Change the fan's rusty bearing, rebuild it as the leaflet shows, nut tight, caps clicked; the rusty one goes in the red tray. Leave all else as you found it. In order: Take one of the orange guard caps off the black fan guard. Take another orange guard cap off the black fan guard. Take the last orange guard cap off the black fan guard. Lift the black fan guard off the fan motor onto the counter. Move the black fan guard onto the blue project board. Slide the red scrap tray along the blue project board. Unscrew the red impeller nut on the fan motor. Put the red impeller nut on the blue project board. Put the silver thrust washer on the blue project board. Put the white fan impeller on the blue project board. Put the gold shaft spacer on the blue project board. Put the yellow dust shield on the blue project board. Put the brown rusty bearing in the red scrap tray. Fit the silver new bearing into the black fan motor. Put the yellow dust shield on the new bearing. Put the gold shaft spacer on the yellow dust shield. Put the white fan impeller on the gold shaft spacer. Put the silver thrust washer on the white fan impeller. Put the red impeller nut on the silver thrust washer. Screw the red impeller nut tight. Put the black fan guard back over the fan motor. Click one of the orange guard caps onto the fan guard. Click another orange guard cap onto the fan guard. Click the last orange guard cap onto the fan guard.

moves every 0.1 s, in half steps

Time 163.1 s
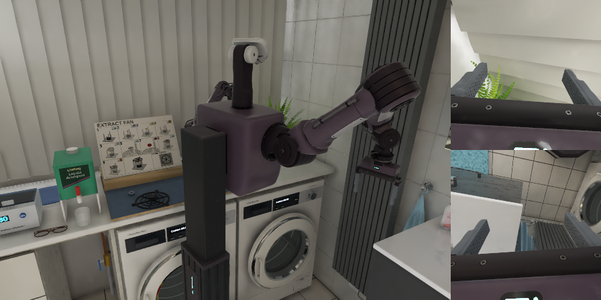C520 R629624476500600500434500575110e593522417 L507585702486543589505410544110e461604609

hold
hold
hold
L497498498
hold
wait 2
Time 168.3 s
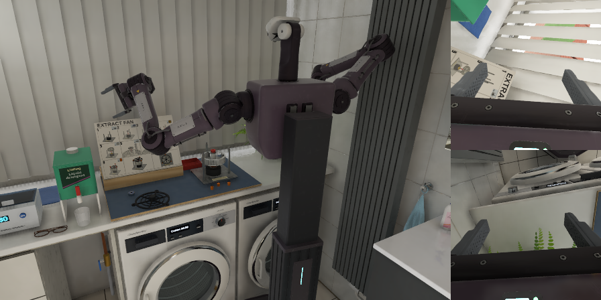C520 R619606629500600500407500464110e662504574 L365567592412543518460410520110e436586517

hold
hold
hold
hold
hold
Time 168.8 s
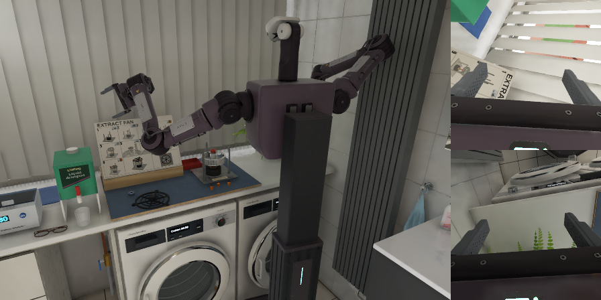C520 R619606628500600500407500464110e662504574 L365567592412543518460410520110e436586517

hold
hold
hold
hold
L506500502
L511502513504502498500
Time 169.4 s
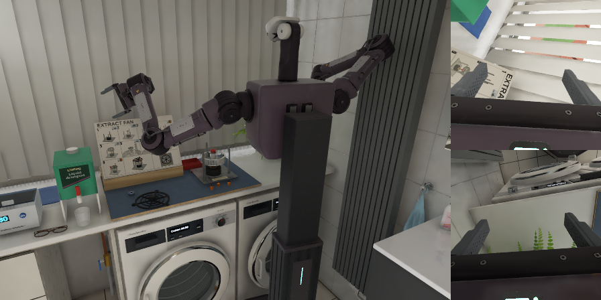C520 R619606628500600500407500464110e662504574 L365567593412543518460410520110e436586517

L516506526508506496500
L524510539511508495500e499496509
L532512552513510492500e495494514
L541514563517514490500e500498520
L551518576519516487500e500502524
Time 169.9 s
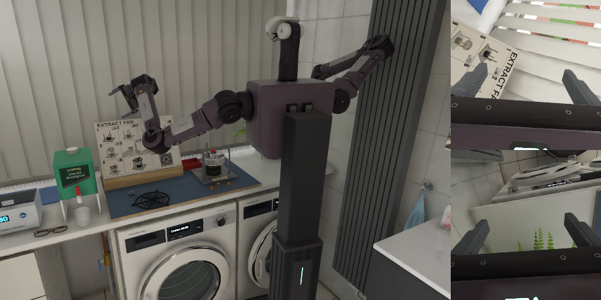C520 R619606628500600500407500464110e662504574 L370570603416546528456411514110e436587521

L563520587520518485500e502500528
L576518596523520482500e501498533
L592516602525522479500e502496536
L605514607525526476500e504494540
L620514610525528471500e504492542
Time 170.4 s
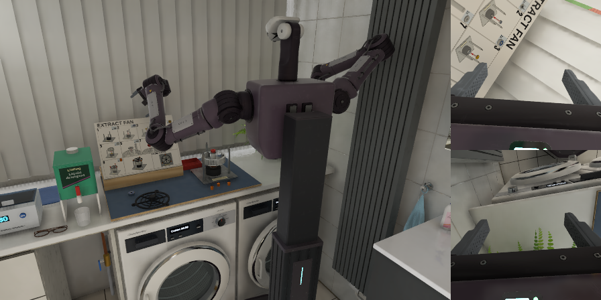C520 R619606628500600500407500464110e662504574 L394577633434551556441419505110e437586531

L636512609525528469500e506492546
L649508604522528466500e507486552
L664506597517530463500e508480555
L675506585513532460500e511476554
L684506572509532460500e511472554
